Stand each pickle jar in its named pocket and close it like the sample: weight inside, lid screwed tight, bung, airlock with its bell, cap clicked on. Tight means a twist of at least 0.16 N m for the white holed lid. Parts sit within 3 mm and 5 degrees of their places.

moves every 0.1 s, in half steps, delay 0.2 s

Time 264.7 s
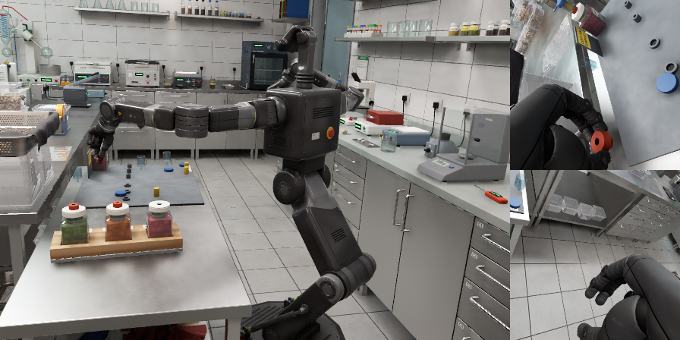C515 R525568812500600500409500541030t515525625i524569626m506569625r490540566l479539560e620553803 L373599632473595488543501410016t514471624i525439625m506441625r490457556l478458551e458552581

B459488573
B460488570
Lt503491498i498508498m500501500 B463489564
B469492555
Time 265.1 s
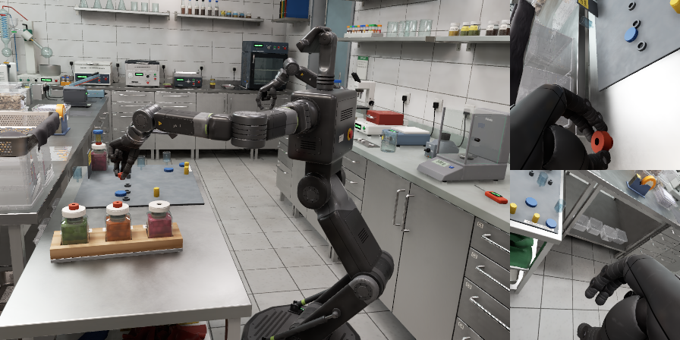C515 R516568798500600500402500521030t515525625i524569626m506569625r490540566l479539560e609554809 L406598589476595483562502421016t514471624i525439625m506441625r490457556l478458551e499552558

B476494543
B483496529
B492498514
hold
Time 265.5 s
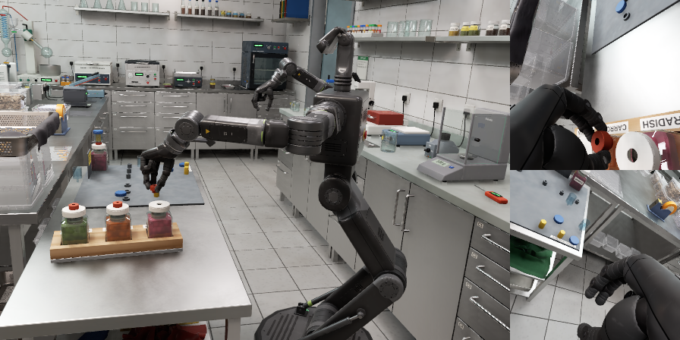C515 R512567787500600500400500507030t515525625i524569626m506569625r490540566l479539560e601554812 L433598564478595480572502431016t515471624i524439626m506441625r490457556l478458551e534552546

hold
hold
hold
hold
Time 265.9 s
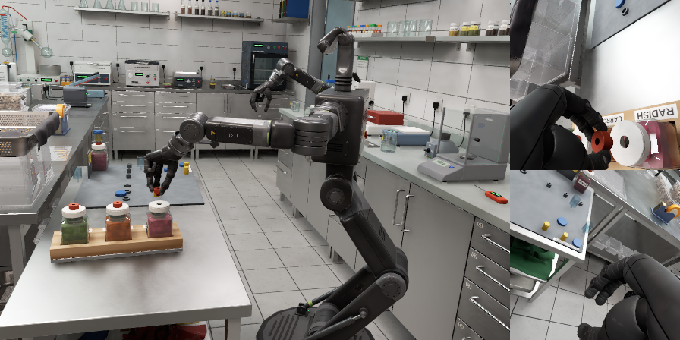C515 R510568786500600500400500504030t515525625i524569626m506569625r490540566l479539560e599554812 L436599561479595479574501433016t515471624i524439626m506441625r490457556l478458551e539552545

hold
hold
hold
L497514505
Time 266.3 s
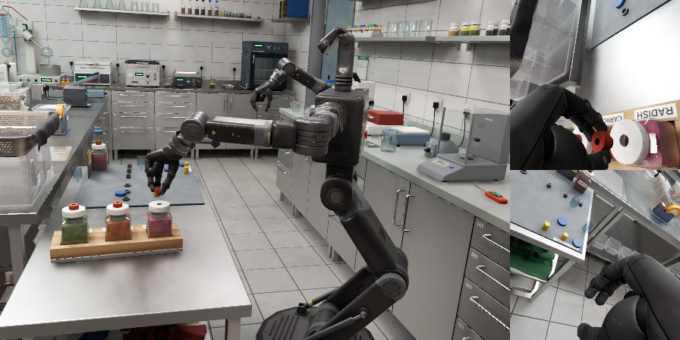C515 R511568785500600500400500504030t515525625i524569626m506569625r490540566l479539560e600554812 L437598561479595479574502433016t515471624i524439626m506441625r490457556l478458551e539552545

L496526507
L498522507
hold
hold
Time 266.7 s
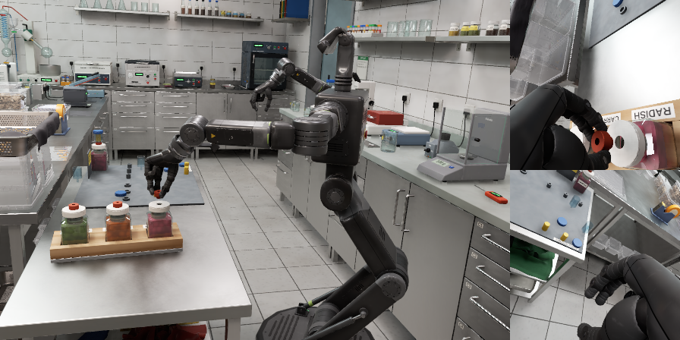C515 R510568785500600500400500504030t515525625i524569626m506569625r490540566l479539560e600554812 L436601562479595479574501433016t515471624i524439626m506441625r490457556l478458551e539552545

hold
L500506500511500495500
L499512498522500489500
L496514495530500482500
L492510494531500478500
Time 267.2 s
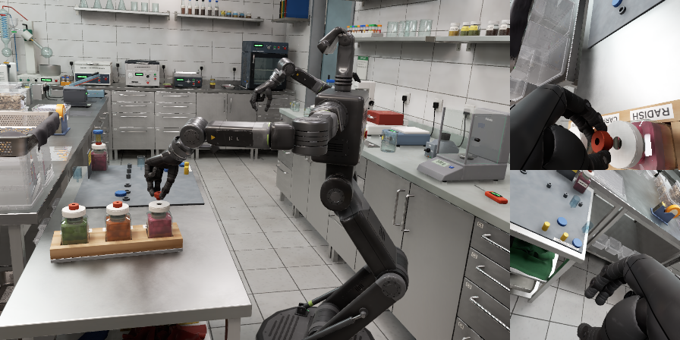C515 R510568785500600500400500504030t515525625i524569626m506569625r490540566l479539560e600554812 L436602562480596481574502433016t515471624i524439626m506441625r490457556l478458551e539552545

L492508494526500477500
L493504498520500483500
L496502499512500490500
L498500499
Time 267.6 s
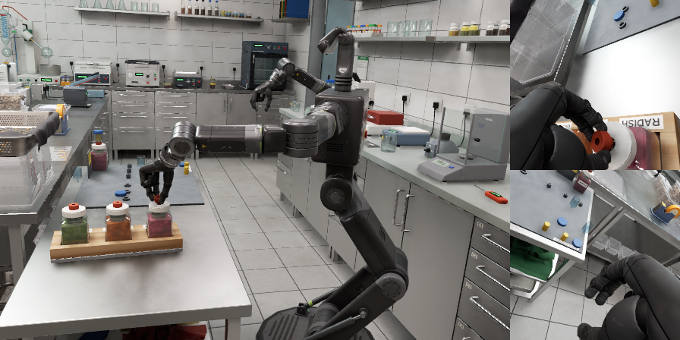C515 R510568785500600500400500504030t515525625i524569626m506569625r490540566l479539560e600554812 L436605561493600500574505433016t515471624i524439626m506441625r490457556l478458551e532554547

hold
L499500498498500501500
L501500502493500504500
L504500505486500510500
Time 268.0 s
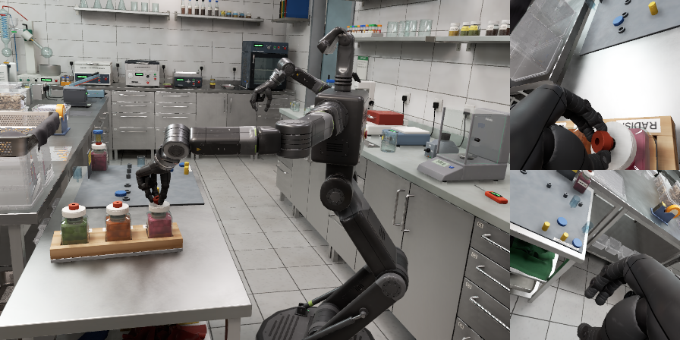C515 R510568785500600500400500504030t515525625i524569626m506569625r490540566l479539560e600554812 L435606561498600506575506434016t515471624i524439626m506441625r490457556l478458551e529555549

L506500506478500517500
L507502508474500523500
L507502510472500525500
L507502510474500525500
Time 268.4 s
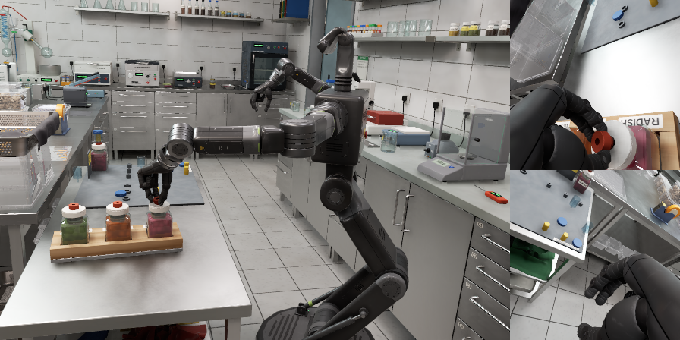C515 R510568785500600500400500504030t515525625i524569626m506569625r490540566l479539560e600554812 L436606561491600497574505433016t515471624i524439626m506441625r490457556l478458551e532554547

L507504508481500519500
L504508507488502510500
L501508504495502504500t501491498
hold
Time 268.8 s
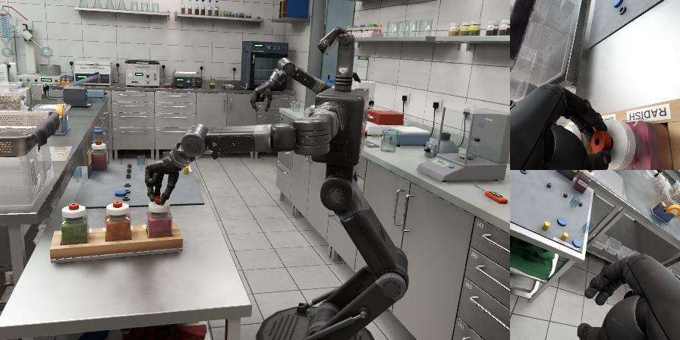C515 R511568785500600500400500504030t515525625i524569626m506569625r490540566l479539560e600554812 L436606562475595481574505433016t515471624i524439626m506441625r490457556l478458551e540552545

hold
L501500502
L500492500
L500484500
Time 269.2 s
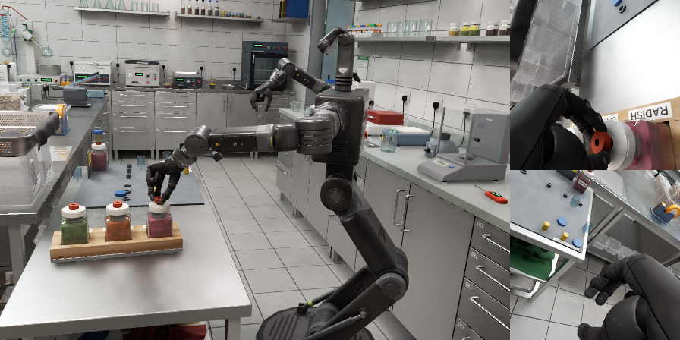C515 R511568785500600500400500504030t515525625i524569626m506569625r490540566l479539560e600554812 L436606562473594479573506432016t514471624i524440626m506441625r490457556l478458551e541552544

L498478501
hold
L501492502
hold
